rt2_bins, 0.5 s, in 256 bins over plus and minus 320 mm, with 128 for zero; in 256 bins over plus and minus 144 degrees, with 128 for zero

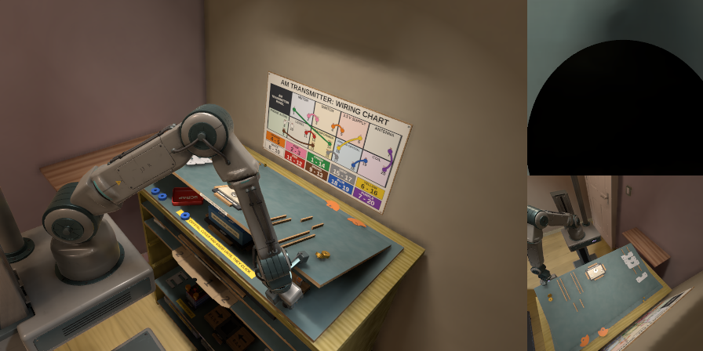R 442 -360 853, 34 1 -94, 3 -100 0, 27. Base. Camera -74 -739 1700, 59 58 -56, 73 -68 7

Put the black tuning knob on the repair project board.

0 128 128 125 128 128 128 205 128 128 128
